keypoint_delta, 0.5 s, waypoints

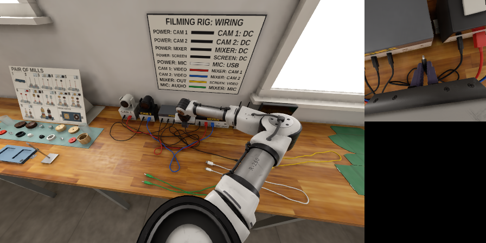R 22 564 539, 5 94 34, 99 -1 -12, 11. Base. Camera 1461, 0 70 72, 100 0 0

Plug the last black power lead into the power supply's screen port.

R506499525509500499489500501 B500500500
